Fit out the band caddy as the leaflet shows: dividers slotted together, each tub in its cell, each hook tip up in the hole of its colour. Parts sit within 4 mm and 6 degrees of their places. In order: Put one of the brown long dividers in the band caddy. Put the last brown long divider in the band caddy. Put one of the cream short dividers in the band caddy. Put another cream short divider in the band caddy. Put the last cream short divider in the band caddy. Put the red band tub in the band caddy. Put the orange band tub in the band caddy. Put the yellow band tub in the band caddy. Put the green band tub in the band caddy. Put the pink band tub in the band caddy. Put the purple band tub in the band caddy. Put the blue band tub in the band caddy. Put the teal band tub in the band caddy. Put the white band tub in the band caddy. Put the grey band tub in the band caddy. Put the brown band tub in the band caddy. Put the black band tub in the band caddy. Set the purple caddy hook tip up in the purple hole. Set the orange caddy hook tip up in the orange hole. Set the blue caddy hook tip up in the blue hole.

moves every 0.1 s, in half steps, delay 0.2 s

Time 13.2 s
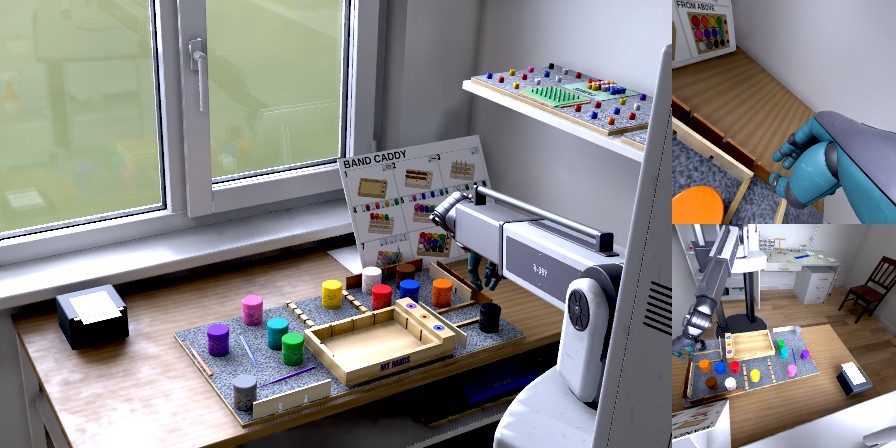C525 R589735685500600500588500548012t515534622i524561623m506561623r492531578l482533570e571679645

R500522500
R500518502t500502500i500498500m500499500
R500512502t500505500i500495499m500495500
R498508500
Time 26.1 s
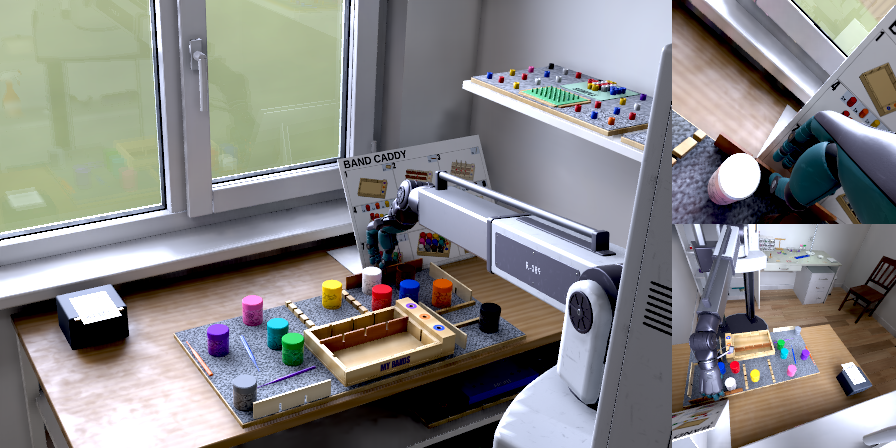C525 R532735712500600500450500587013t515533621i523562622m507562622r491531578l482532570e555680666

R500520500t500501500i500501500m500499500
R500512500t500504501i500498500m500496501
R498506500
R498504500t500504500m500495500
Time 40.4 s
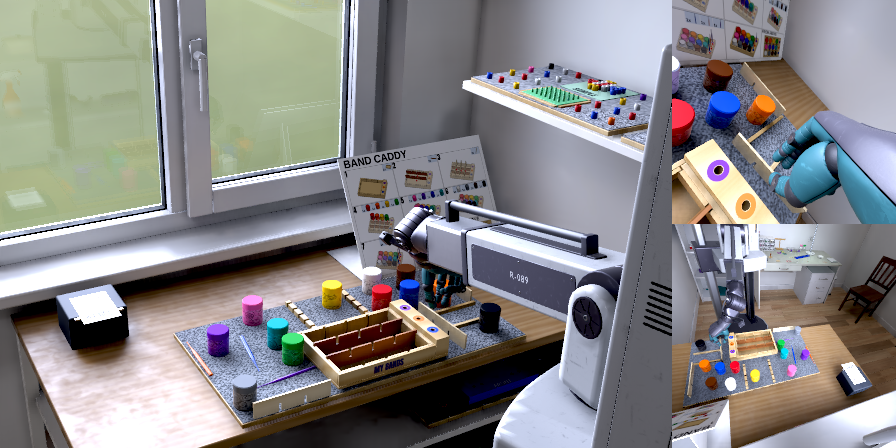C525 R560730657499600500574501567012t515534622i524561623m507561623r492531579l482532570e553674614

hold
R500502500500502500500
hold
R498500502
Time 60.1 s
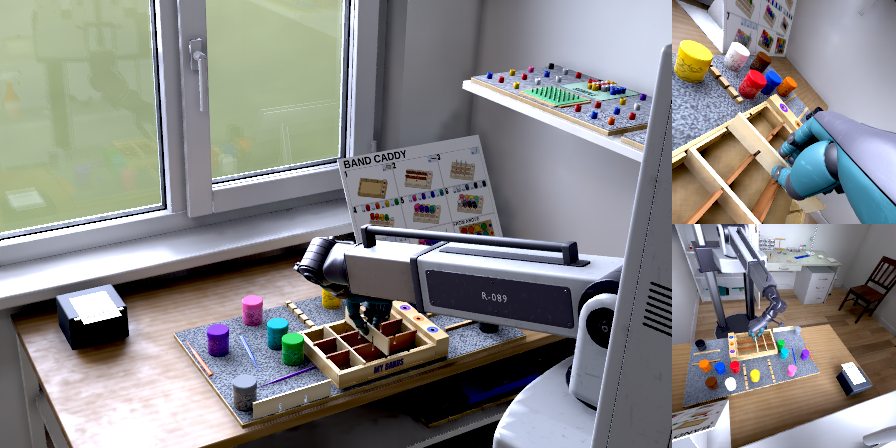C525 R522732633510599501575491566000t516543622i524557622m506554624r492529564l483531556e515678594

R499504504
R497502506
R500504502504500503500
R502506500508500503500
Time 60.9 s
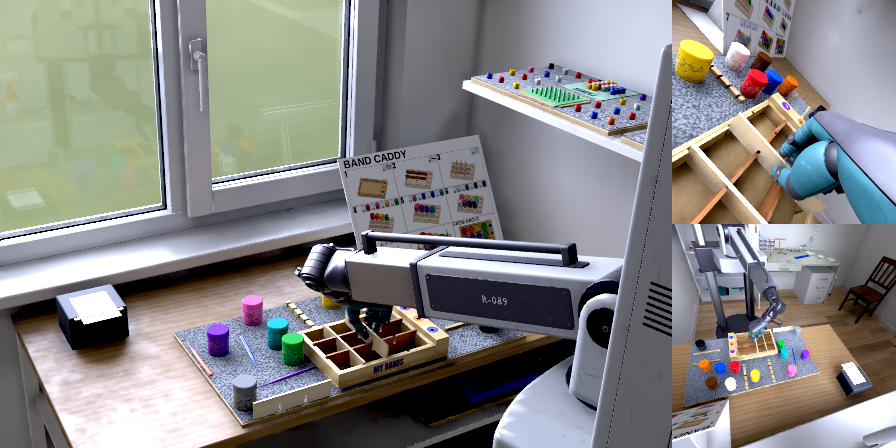C525 R522735633509599505575490565000t516543622i524557622m506554624r492529564l483531556e516681593

Rt503539473m496473481
hold
R502502500
R502510500
R500518502500500502500
R500518502
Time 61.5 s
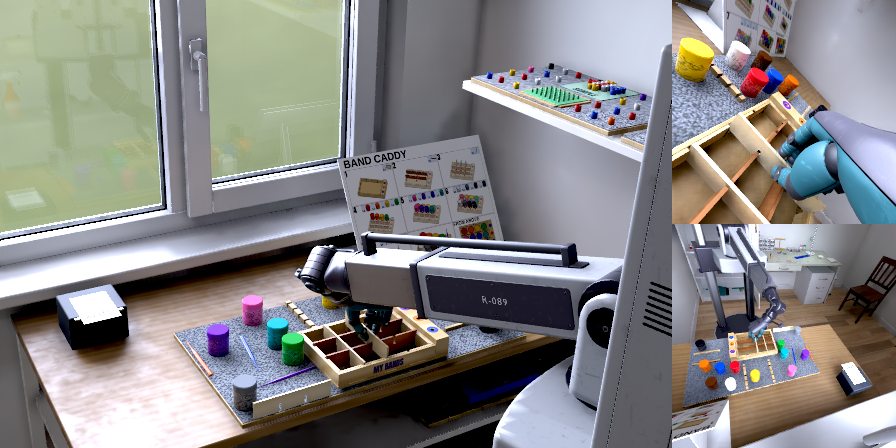C525 R522735633509599505575490565000t516543622i524557622m507554623r492529564l483531556e516681593

R502516502t501531482i497486495m497479487r500500499
R502512500t500511495i499495498m499493496
R500508500t500499500i500501500m500501500r499500500
Rr499500500
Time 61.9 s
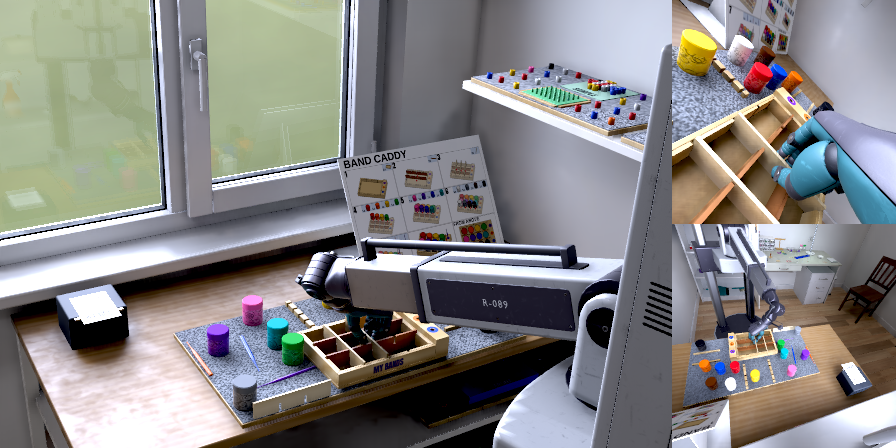C525 R522739633508600505575491565000t516543622i524557622m507554623r492529564l483531556e516684593

R500502502i500501500m500501500r500500499
Rt500500499r500500499
Rt500498499i500503500m500503499r501500500l500500501
Rt499493500i500508501m500507499r500500503l500499504
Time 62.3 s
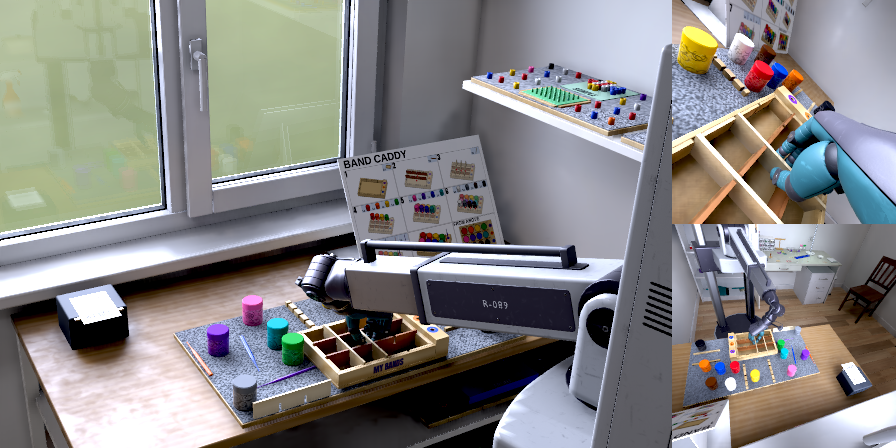C525 R522740633508600505575491565002t516540622i524560622m507556624r492529565l483531556e516685593

Rt499491500i500508501l500499507
Rt499495501m499503500r499502509l500499508
Ri500502500l500501508
R500492502t500501500i500499500r500501505
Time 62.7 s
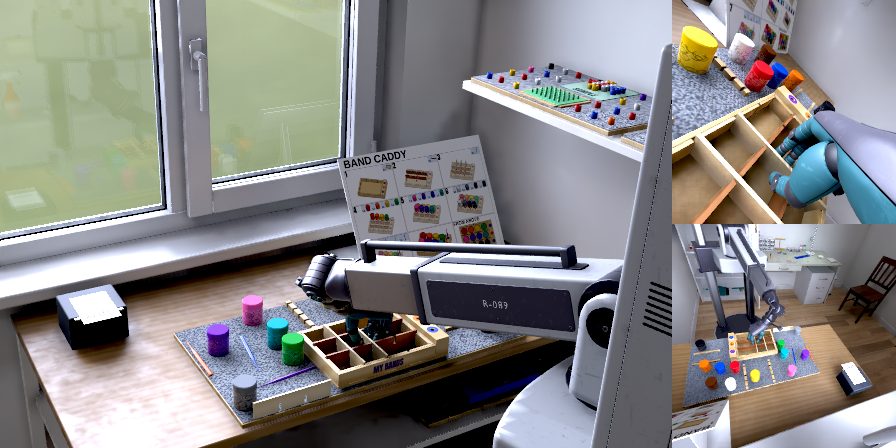C525 R522740633508600505575491565016t515534622i524567623m507562623r492529568l483530560e516685593

R500470500498496500500r500501503
R495450493498488500500i500498500r500501503l500501502
R474450470498466502500i500498500l500501502
R454462444498446502500i500497500l500501502
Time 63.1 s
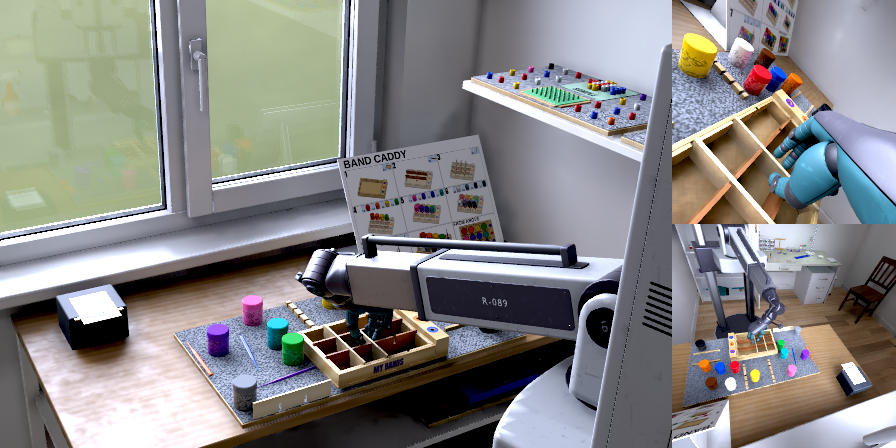C525 R522736633508600504574491567015t515534622i524567623m506562623r492531575l482531567e516683593

R443478428496436501500i500497500r500500501l500501503
R437492425495434503500i500497500
R437500423495434503500i500497500
R437502423495434503500l500500501
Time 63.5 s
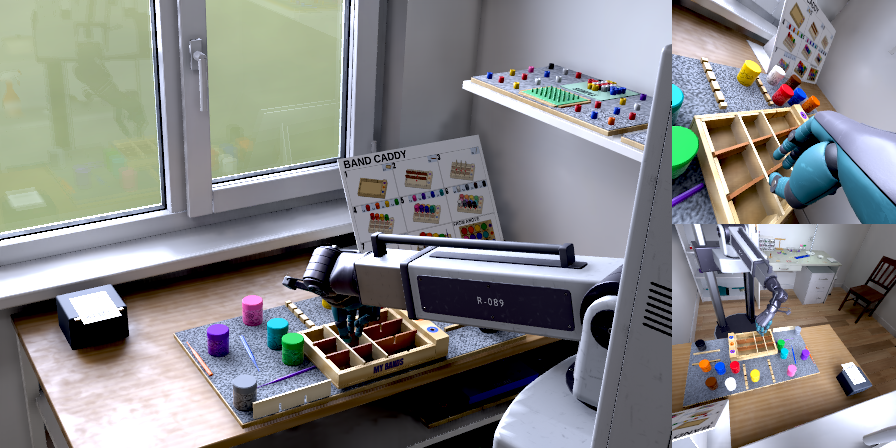C525 R513729622506600504547493588014t515534622i524564623m506562623r491531578l482532569e519674578

R435502423493434503500
R435502423493434503500
R435504423495434503500
R442508430495438505500
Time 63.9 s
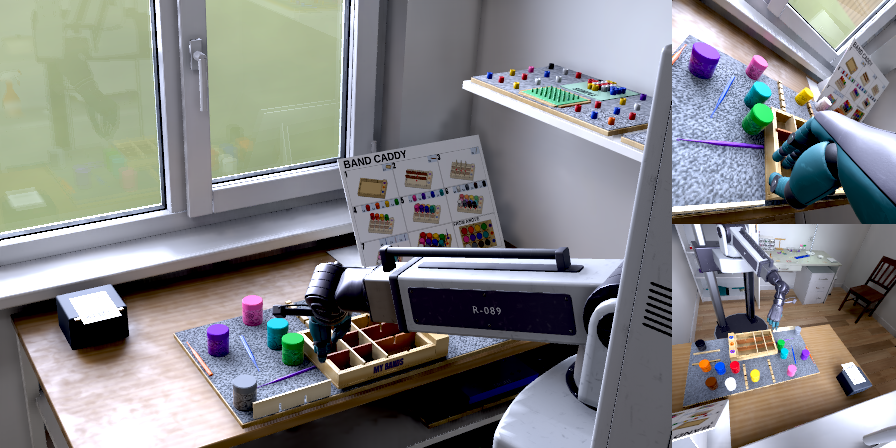C525 R497729603503600503494497600012t515534622i524561623m506562623r492531578l482532570e521673562

R458518449495450503500
R474524472495466503500
R488518488495482503500
hold
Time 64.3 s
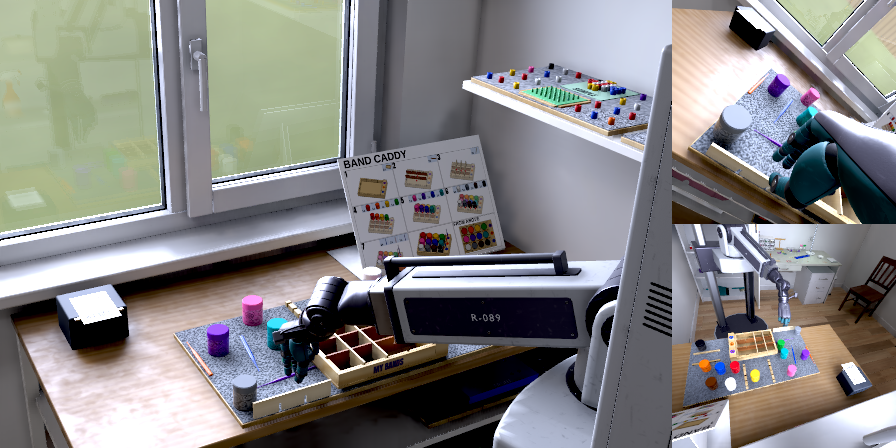C525 R487731590501600502454499589012t515534622i524561623m506562623r492531578l482532570e523674554

R500502502
hold
R500504502
R500516502
R498526502
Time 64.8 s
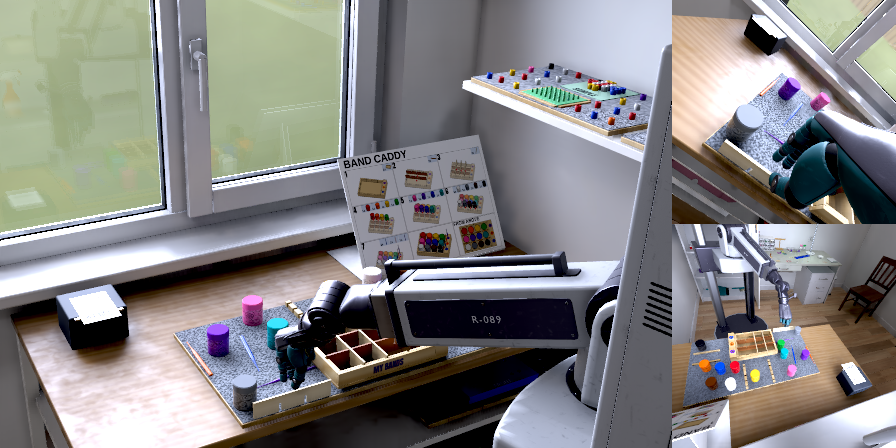C525 R485733589500600500450500587012t515534622i524561623m506562623r492531578l482532570e523675554

R498528502
R500526502
R500522502
R500518502t500501500i500498500m500497500
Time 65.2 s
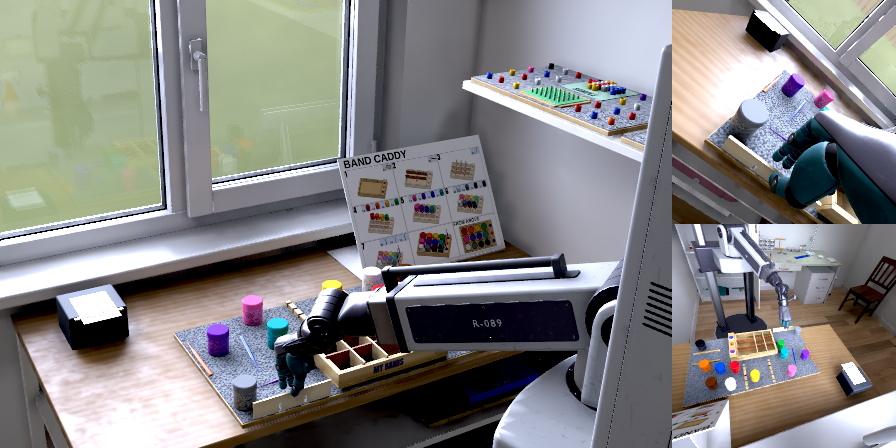C525 R485737589500600500450500587012t515534622i524561623m506562623r492531578l482532570e523679554

R500514502t500504500i500495499m500494500
R500508502i500495499
Rt500504500i500495499m500494500
Rt500504500i500495499m500494500
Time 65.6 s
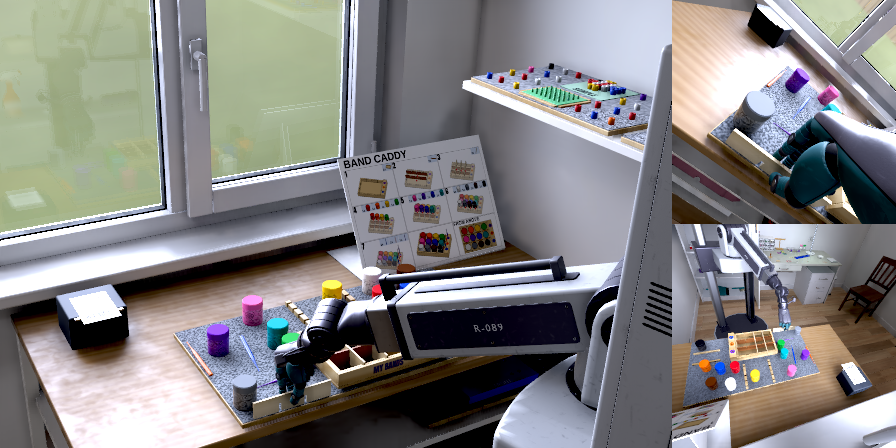C525 R485741589500600500450500587011t515534622i524560622m506560623r492531578l482532570e522682554

Rt500504500i500496499
Rt501510496i499495499m500495497r500500499l501500500
Rt504527486i497489496m499487492r500499496l501499497
Rt507540473i495481492m498480486l501499496
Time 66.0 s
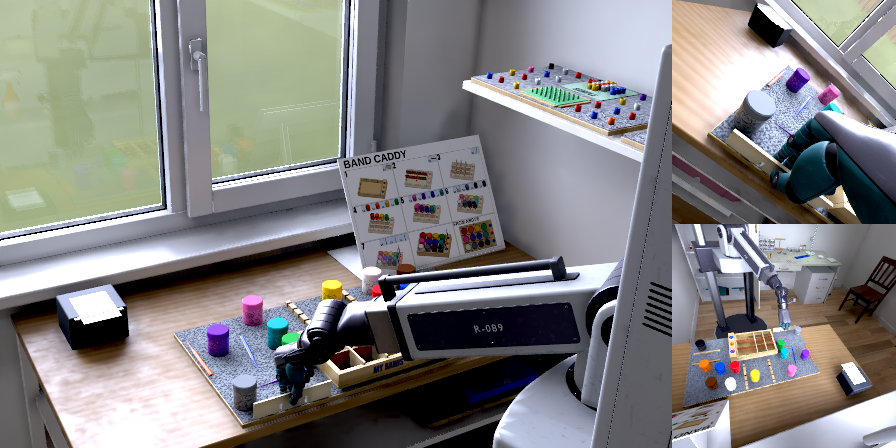C525 R485742589500600500450500587001t515537623i524554621m506554624r492531578l482532570e522683554

Rt507540471i494480490m497479485r500499496l502499496
Rt507542470i494479489m496477485r500499496l502500496
R502496502m497477486r500499496l502500496
R502474502t507541471r500499496l501499496
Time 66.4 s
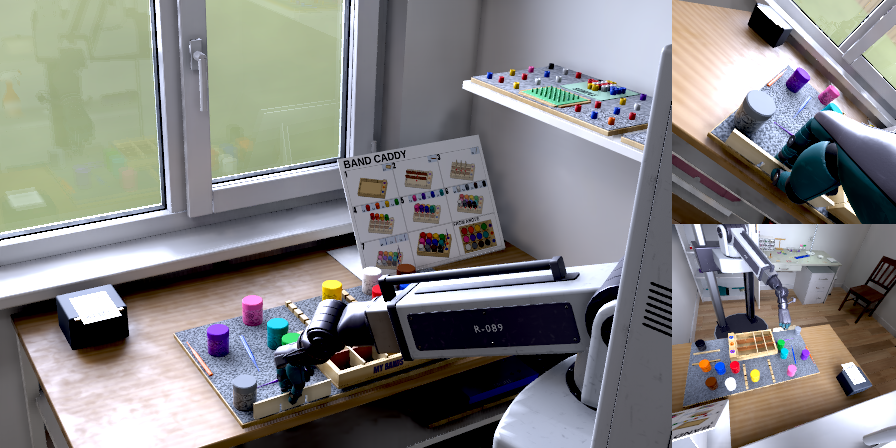C525 R485742589500600500450500587000t515540622i523552620m507552622r492530575l483531567e522683554

R500450502500502498500r500499496l500499496
R501430504500508500500t508541471i494479490r500499496l500499496
R510426514500516500500
R532444540500536500500m497477485r500499496l500500498
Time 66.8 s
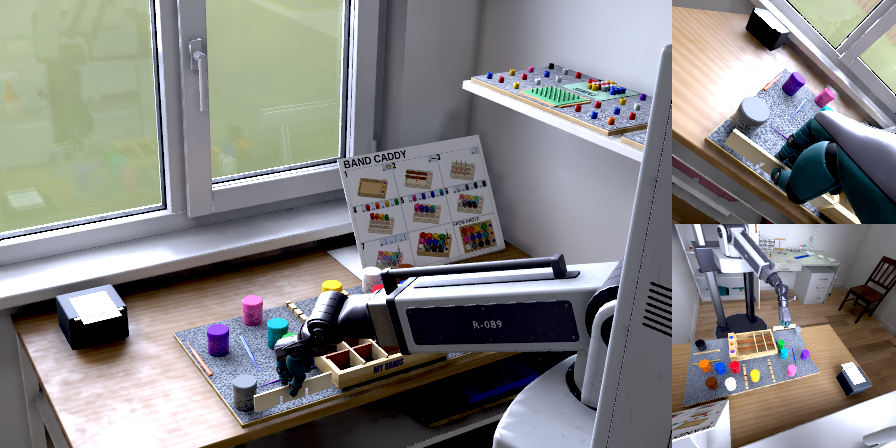C525 R485738589500600500450500587000t515540621i524552620m506553623r492529572l484531562e523678554

R554468565498554502500
R564486579498562502500r500500496l500501499
R568498584500562500500
R570502584500562500500
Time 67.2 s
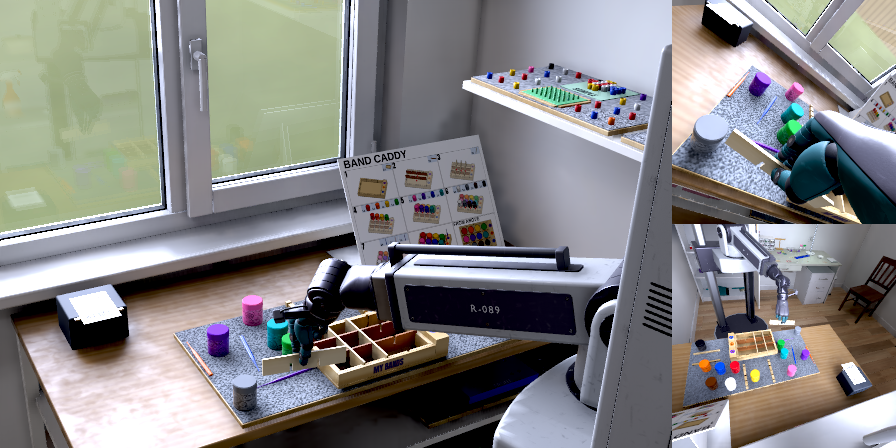C525 R492724596499600499474500597000t515540622i523552620m507552623r492528567l483530558e524668557

R570502584500562500500
R570502584500564500500r500500497l501500500
R570502584500564498500
R570502584500562498500
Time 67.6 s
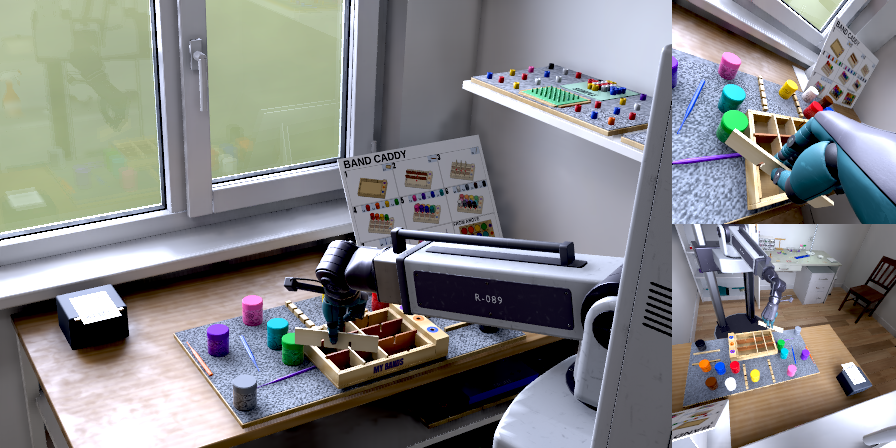C525 R507723614497600499520501598000t515540622i523552620m507552623r492528565l483531557e525668570

R568504584500562500500
R568510582500562500500
R563516575500560500500
R542528553500548500500
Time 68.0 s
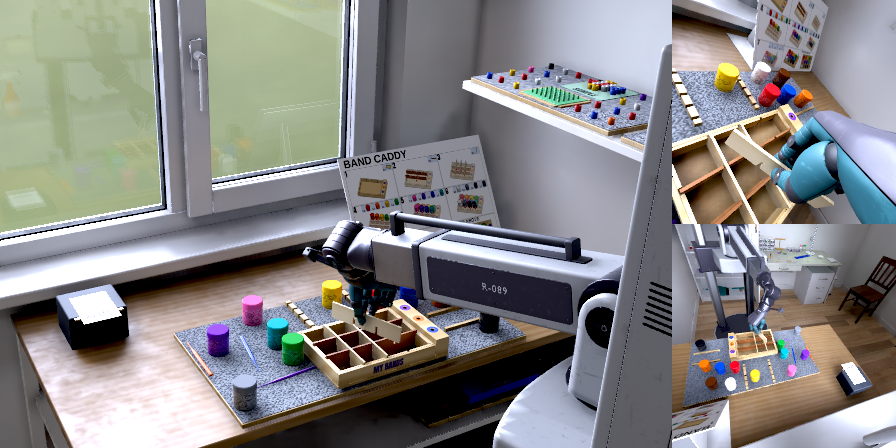C525 R520723629496600500557502582000t515540622i523552620m507552623r492528564l483531556e526668589

R524534530498532498500
R510522512500516498500
hold
hold
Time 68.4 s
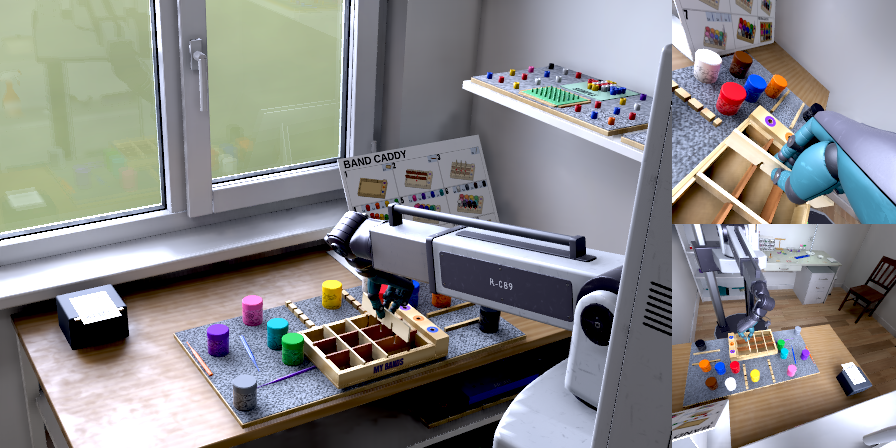C525 R531728642496600501585503552000t515540622i523552620m507552623r492528564l483531556e526672605

R500500502498500498500
R502500502495502493500
R504500503494502489500
R504504503
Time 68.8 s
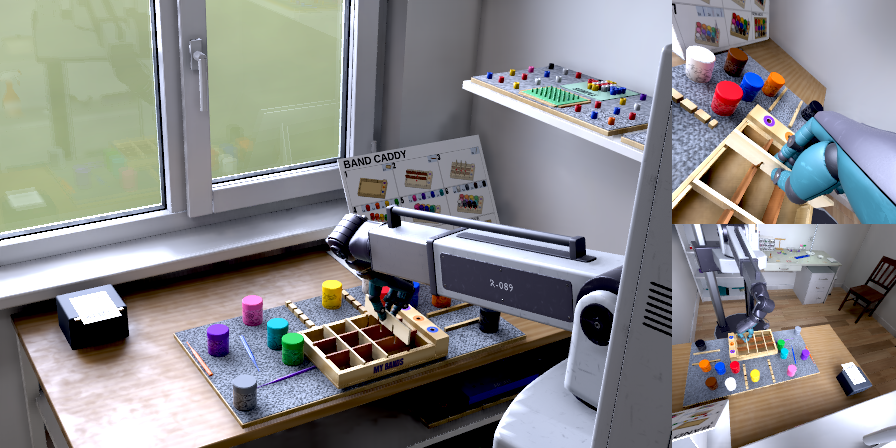C525 R532729643497600501586502550000t515540622i523552620m507552623r492528564l483531556e526673605

R502510502
R502512502
R500512502t508542470i495480490m497476484l500500501
R500512500
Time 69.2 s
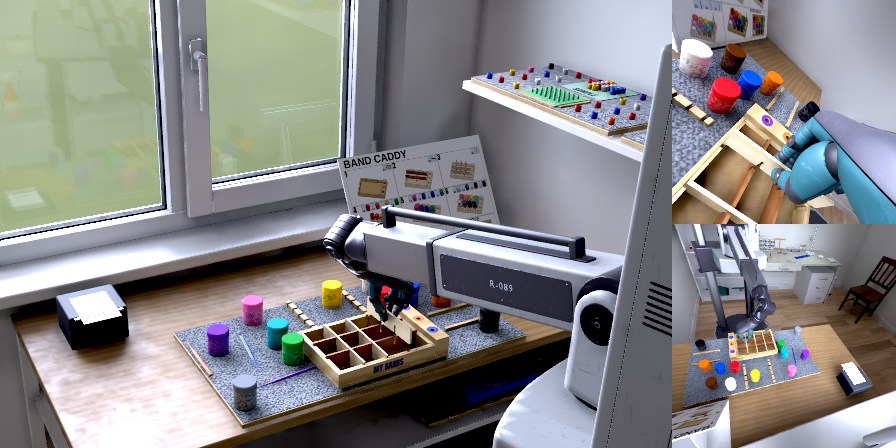C525 R532730643502600498587500550000t515540622i523552620m507552623r492528564l483531556e524675607

R500512500
R500510500
R500506500
R500504502
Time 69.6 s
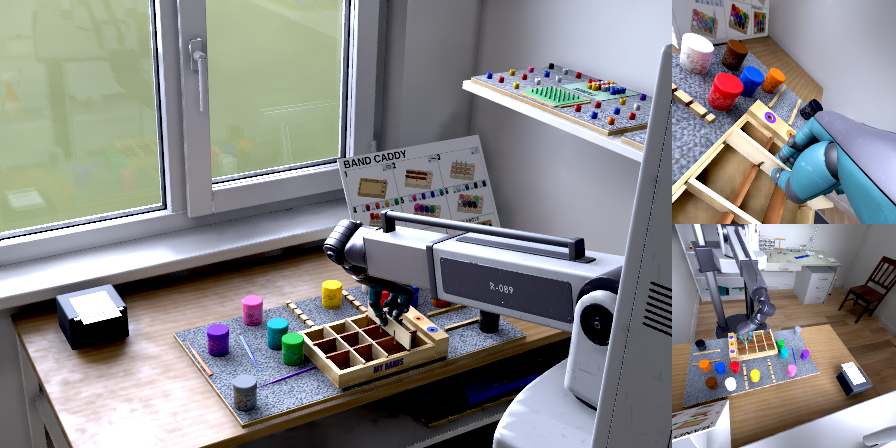C525 R533733643501600498587500550000t515540621i523553621m506552623r492528564l483531556e524677607

R497504506
R499504504504502503500
R500506500506502503500
R500508498504500503500
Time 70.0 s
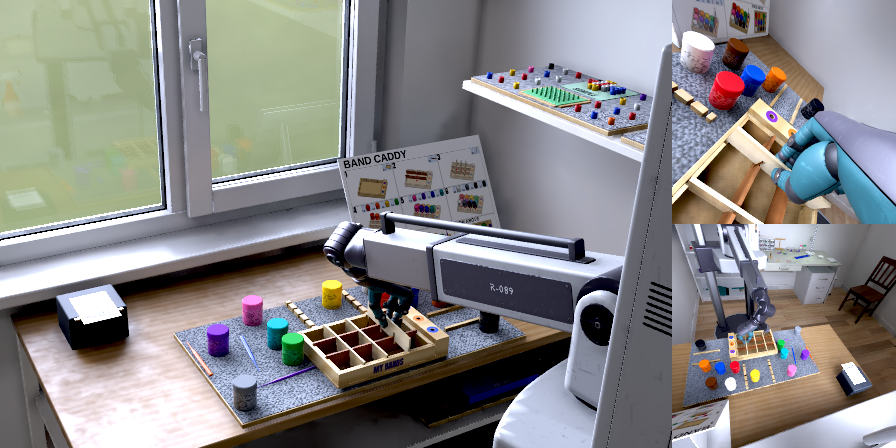C525 R532734643501600499587500550000t515540621i523553621m506552623r492528564l483531556e524678607

R500508500
R502506500
R500502502498500498500
R500500502
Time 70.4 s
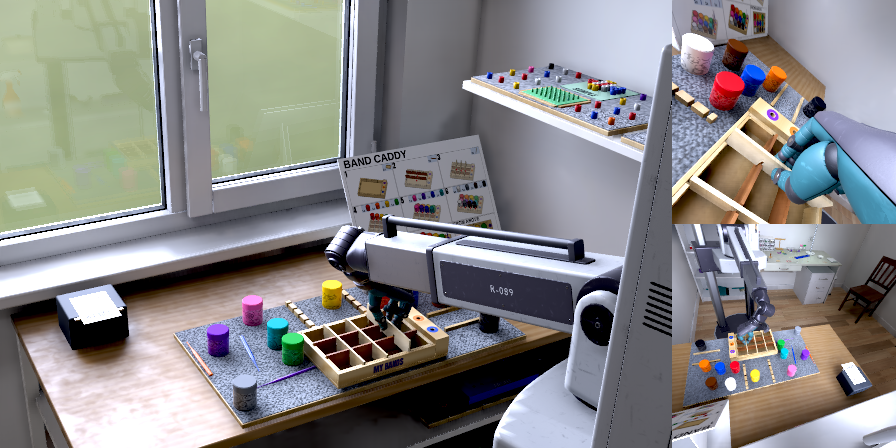C525 R532735643499600502587500549000t515540621i523553621m506553623r492528564l483531556e525679606

hold
hold
R500508502
R498516502500500498500
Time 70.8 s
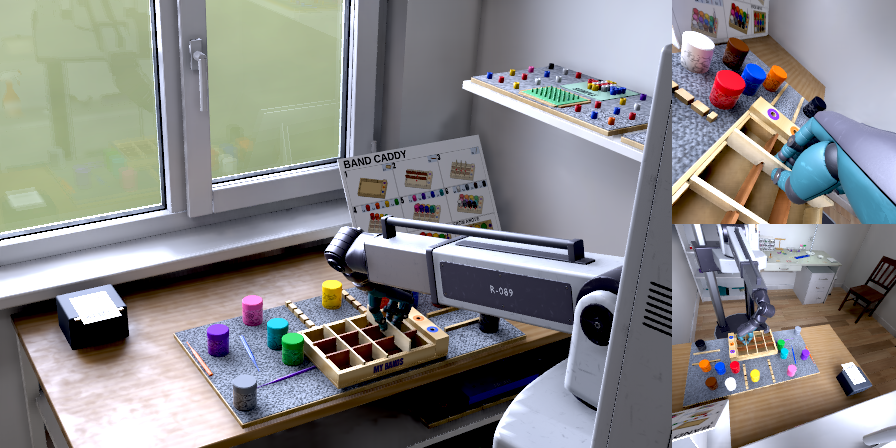C525 R532735643500600501587499549000t515540621i523553621m506553623r492528564l483531556e525679606

R498518502
R500518500t505533480i497485493m498481488
R500514500t502512495i499495498m499493497r500500499
R500508502t500499500i501500500m500501500r500500501l500501500
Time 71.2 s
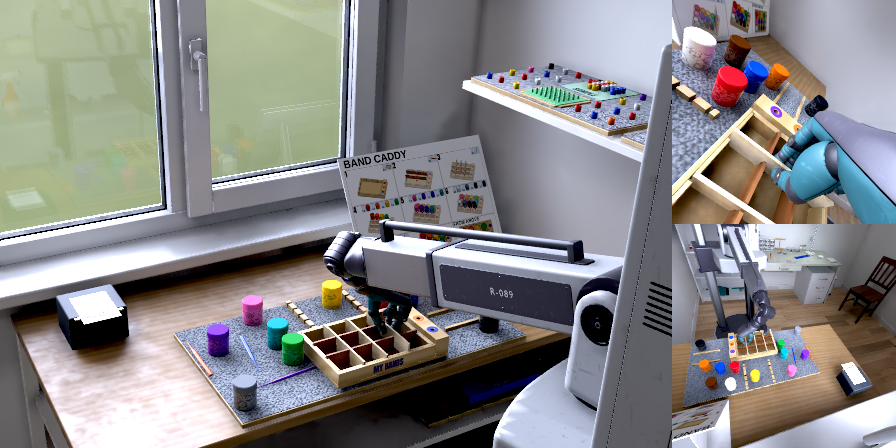C525 R532737643501600501587498549000t515540621i523553621m506552623r492528564l483531556e524681606

R500504502i503500500r499500500l500500499
Ri501501500m500501499r500500499l500499500
Rt500500499i500501500r500500499l500499500
Rt500498500i500503501m500503500
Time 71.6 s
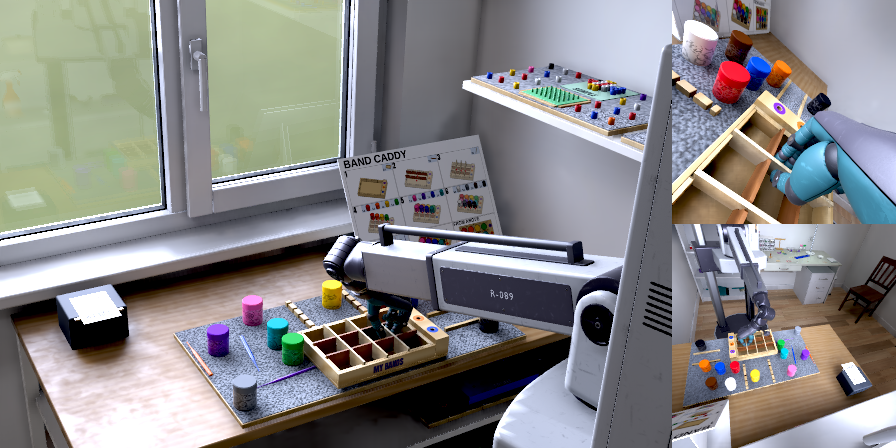C525 R532740643501600501587498549001t515538622i523554621m506554623r492528564l483531556e524683606

Rt500494500i500507502m500508500r500500503l500500505
Rt500495500m500507500r500501506
Rt500498500i500503501m500504500l500501510
R500496500r499502509l500501506
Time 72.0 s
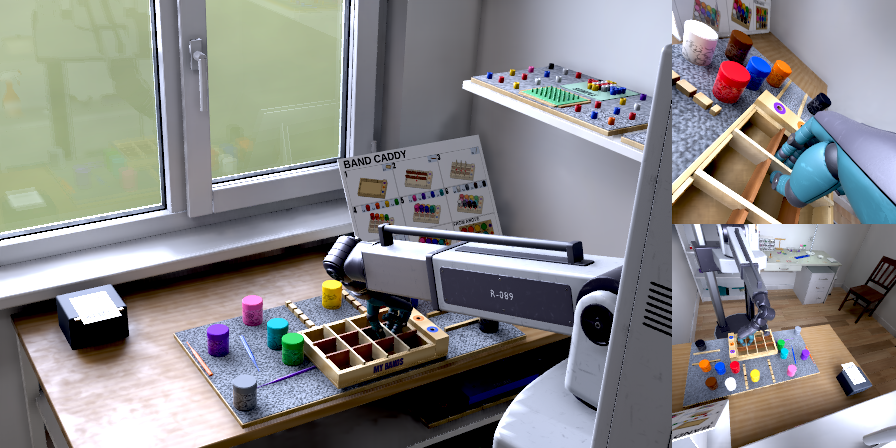C525 R532740643501600501587498549007t515536622i523558622m506558623r492528565l483530557e524683606

R500486500
R500476502r499502506l500501502
R500466502l500501506
R500462500r500501502
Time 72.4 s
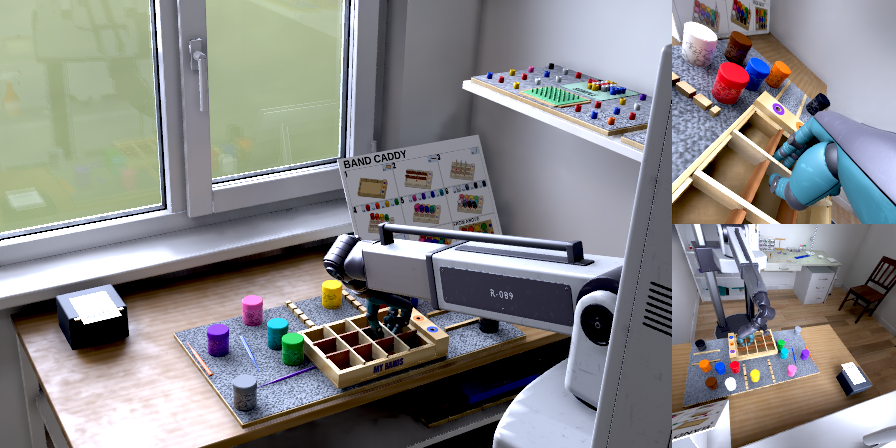C525 R532738643501600501587498549013t515533622i523561623m506562623r492530574l482531565e524682606

R500468500l500501504
R500478502
hold
hold
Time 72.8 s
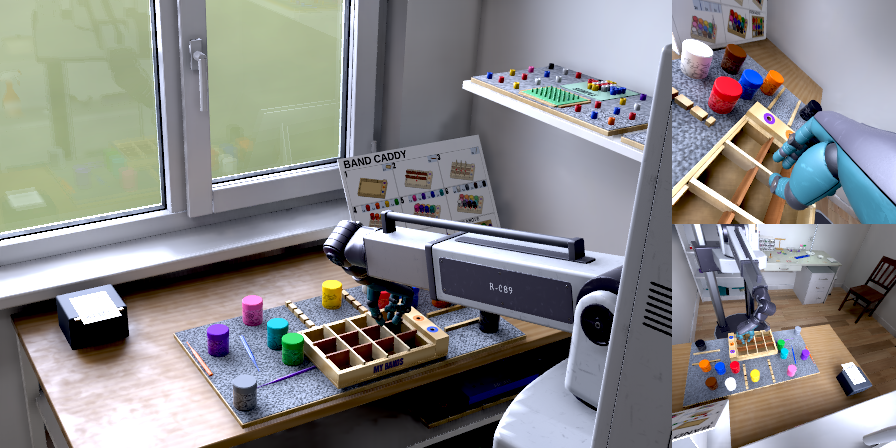C525 R532731643501600501587499549013t515533622i523561623m506562623r491531578l482532570e524676606

R500500500
Rt500499501i500503501m500499499
Rt500489502i500515501m499494497
R500500502t500473503i498529500m499482483
Rt500463500i495535496m499480476
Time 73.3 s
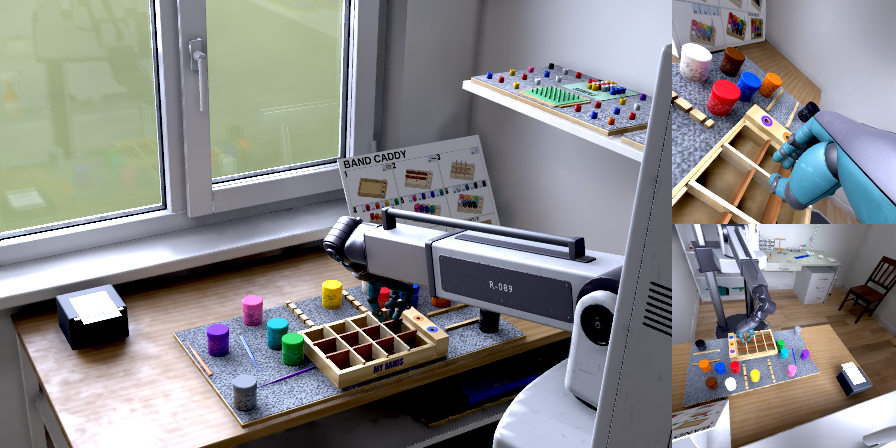C525 R532730643501600501587498549013t515533622i523561623m506562623r491531578l482532570e524675606

Rt500467498i495528495m501483470
Ri494516496m501491478
hold
hold
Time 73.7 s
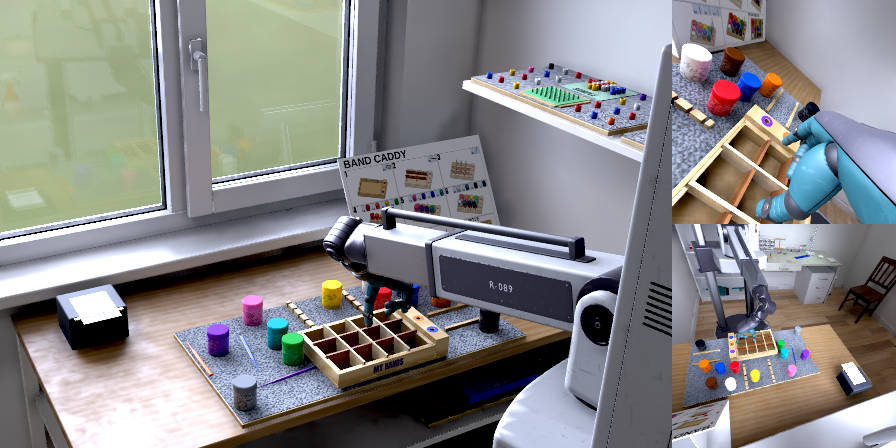C525 R532730643501600501587498549055t515499624i519597621m505541599r491531578l482532570e524675606

R501498504500498500500i499500500
R501482520500488500500t501503500i500496501
R499466542500478500500t501507500i500493502
R498474579498468502500t500510500i500491503
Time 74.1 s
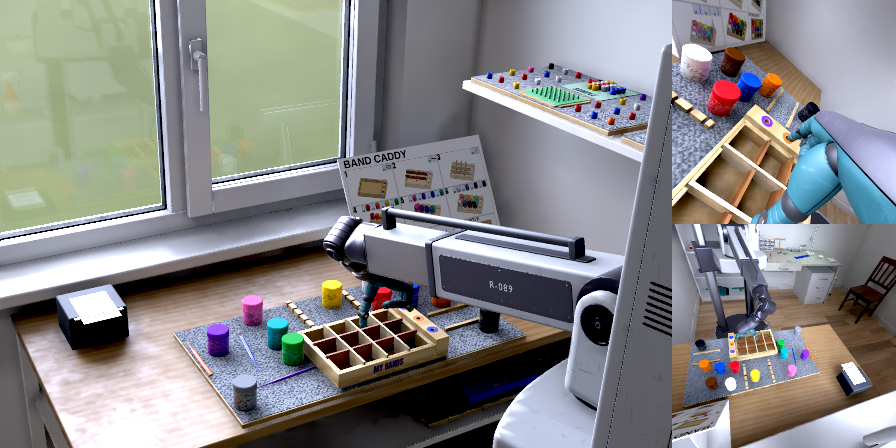C525 R532729643501600501587498550064t515490622i516603619m506537587r491531578l482532570e524674606

R497488611498458502500t500511500
R498498629500454500500t500511500i500493502
R498508625500456500500t500511500i500492501
R499522593502464500500t500509500i500490501
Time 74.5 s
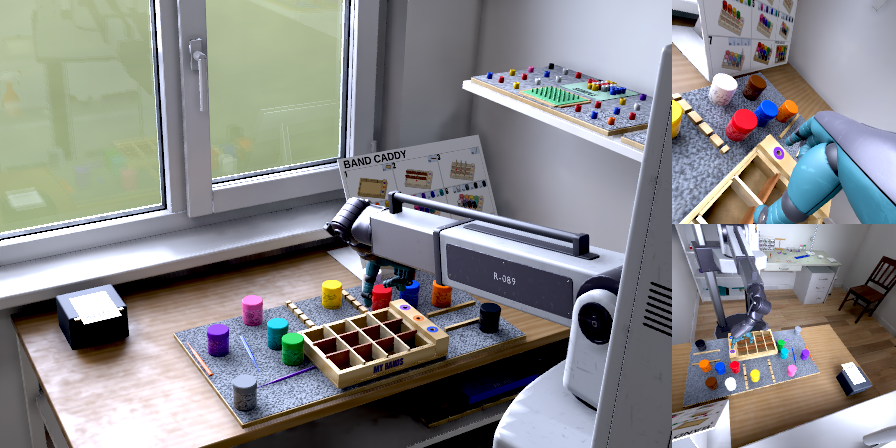C525 R532724659500600500573500568050t515500622i516594621m506537587r491531578l482532570e528670616

R499532557502474502500t500499500i500498500
R498524526502486502500t500507499i500491501m500499497r500499497l501500499
R499510508502494500500t500497500i500498501m501500500r500500499l500500501
Rt499501500m500500501
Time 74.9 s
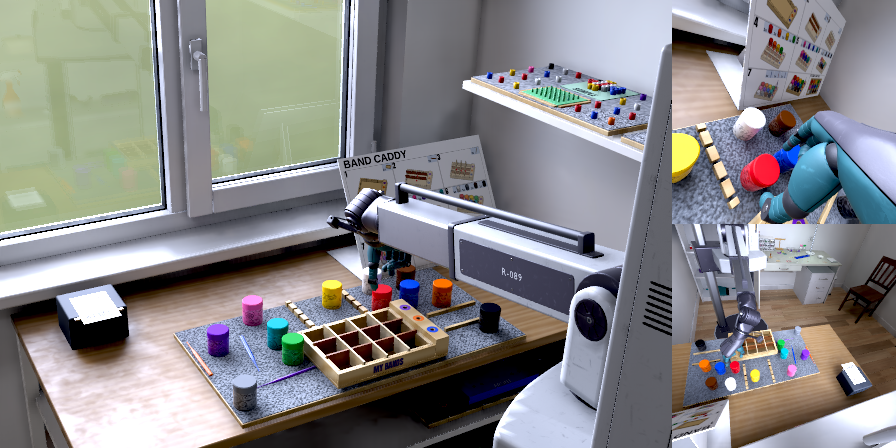C525 R532728679500600499552500585035t515510622i516585622m506537587r491531578l482532570e532673632

Rt499499500i499501500
Rt500504500i500495500m500500499l501500500
Rt501500500i499501500m500500499l500501500
R500500500t501501500i500501500m500500499
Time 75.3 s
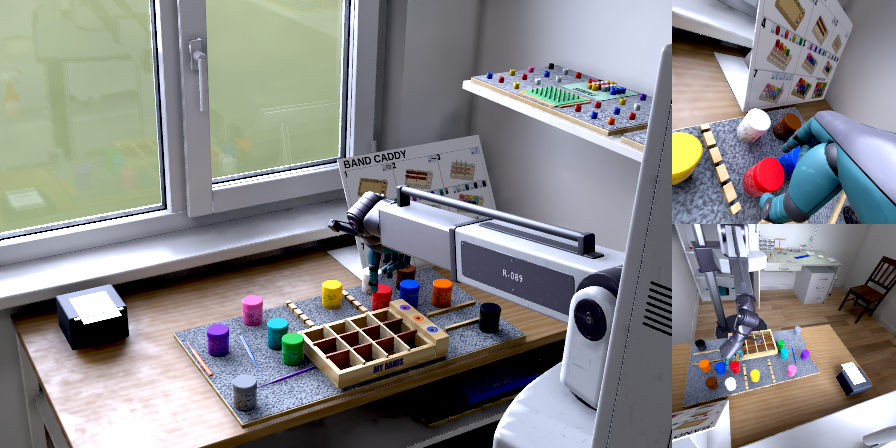C525 R532729680500600500550500587034t515510622i516583623m506536587r491532578l482532570e533674632

Rm500500501
Rt500501500
Rl501500501
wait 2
R500512500
R500522500t500501500i500501500
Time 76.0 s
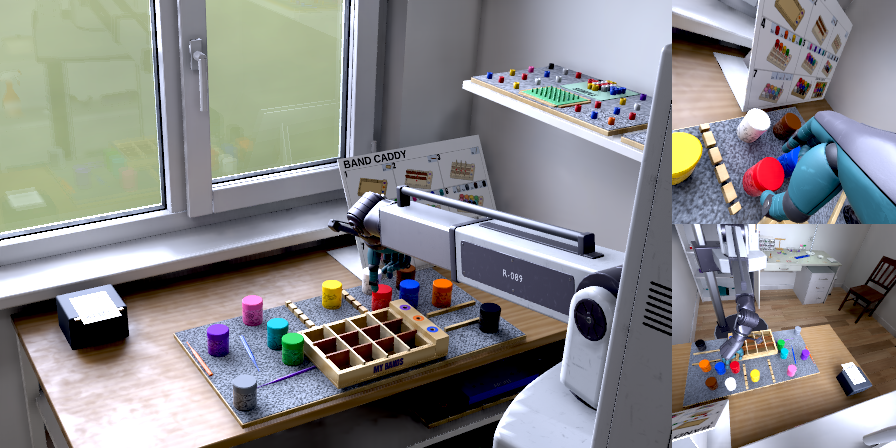C525 R532729680500600500550500587032t515513622i515583623m506536587r491532578l482532570e533674632

R500526502t500505500i500497500
R500524502t500508500i500494500
R500518500t500511500i500490500
R500510500i499490500
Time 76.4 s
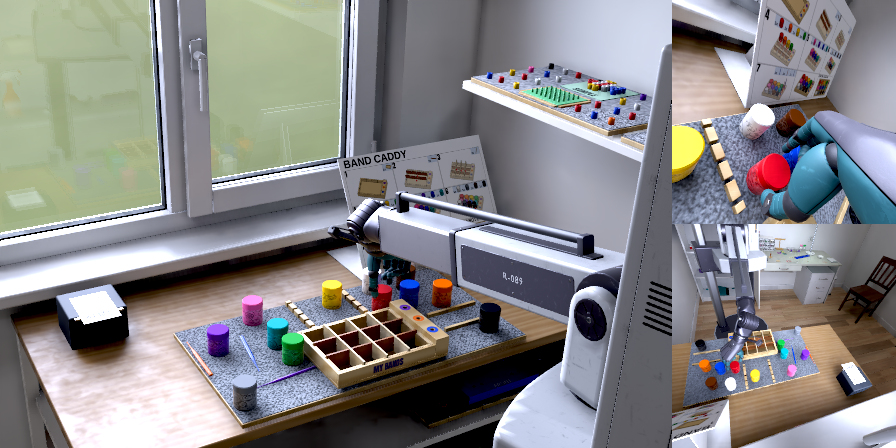C525 R532733680500600500550500587030t516514622i515582623m506536587r491532578l482532570e533678632

Ri499497500
Rt500498499i501494499m500500499
Rt500504498i502488499m500498496r500499496l501499497
Rt500509497i502483498
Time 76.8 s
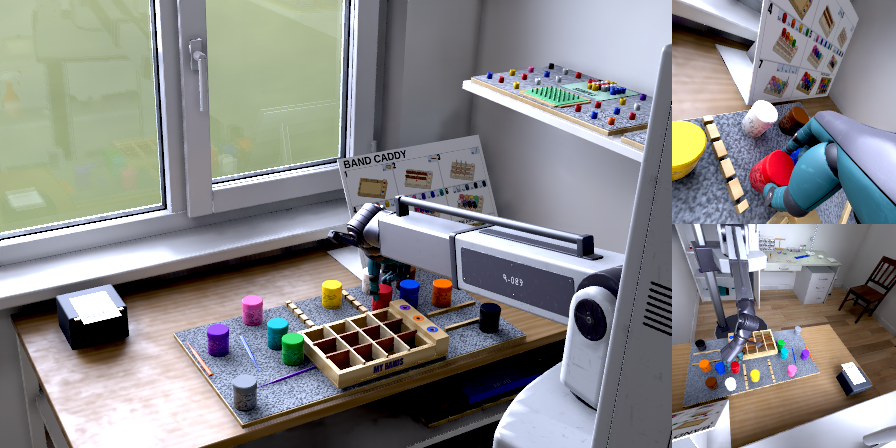C525 R532735680500600500550500587020t515521623i514576623m506536587r491532578l482532570e533680632

R498498502t501513497i501487498m500498496r500499496l502499496
R498474500t501518496i501485498m500498496r500499496l502500496
R495448495m500498496r500499496l502500496
R480426475i502484497m500499496r500499496l501499496
